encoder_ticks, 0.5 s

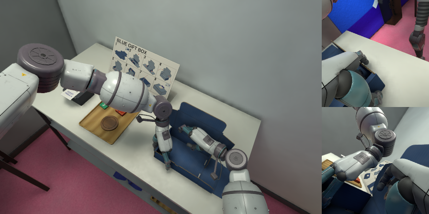R joints 43 32 -40 84 111 -49 -72, 694 -19 101, 14 60 -79, 20 76 62, 38, tips 21 18 144, 22 98 145, 8 54 93. L joints 93 30 -115 85 -62 55 107, 601 71 26, -4 21 -98, 43 89 17, 42, tips 28 -55 149, 30 -160 130, 7 -74 154. Torso joints 554. Camera 264 -98 883, 53 28 -80, 54 -84 7
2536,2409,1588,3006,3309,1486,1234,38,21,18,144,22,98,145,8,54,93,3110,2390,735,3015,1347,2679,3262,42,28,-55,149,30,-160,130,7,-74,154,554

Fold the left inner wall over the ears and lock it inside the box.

2523,2364,1587,2979,3316,1514,1199,38,22,18,143,22,98,145,8,54,92,3111,2385,729,3012,1341,2677,3274,27,27,-65,145,29,-160,130,7,-57,146,553
